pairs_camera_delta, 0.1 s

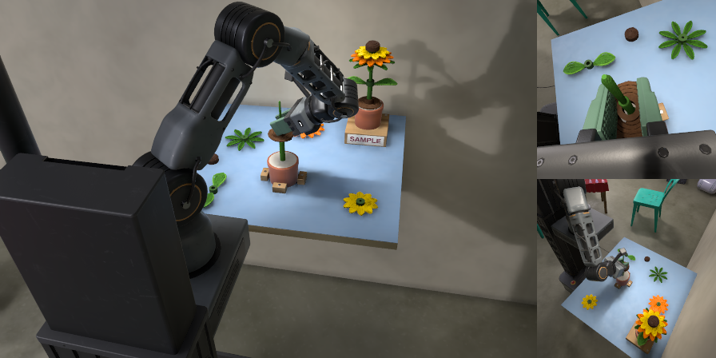R 30 -137 1288, -74 24 63, 40 -59 70, 24. Base. Camera 1668, -6 -78 -62

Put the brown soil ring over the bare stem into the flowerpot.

position x=+1 y=+13 z=+11 rotation rx=+0.0 ry=+0.1 rz=-0.1 grip=-1
